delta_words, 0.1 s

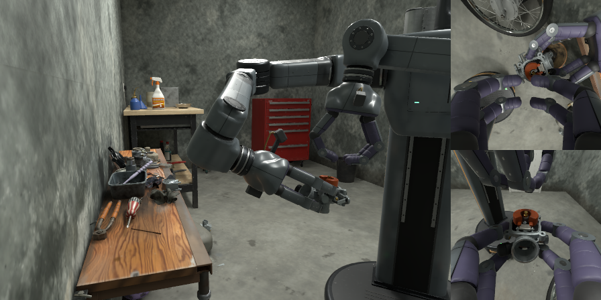R 202 218 622, 88 45 15, 21 -8 -97, 53, tips 22 -36 176, 22 36 175, -22 11 173, -22 -17 173. L 254 152 645, -16 99 -5, -95 -14 28, 14, tips 22 17 156, 22 -17 156, -22 -17 156, -22 17 156. Camera 337, 0 18 98, 100 0 0

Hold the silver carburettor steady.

R right 13 up 2 near 5 cw 1 close 15t499524493i501470489m501484493r501508498 L down 5 near 1 tipright 1 open 1t500500499i500499500m500499500r500500500
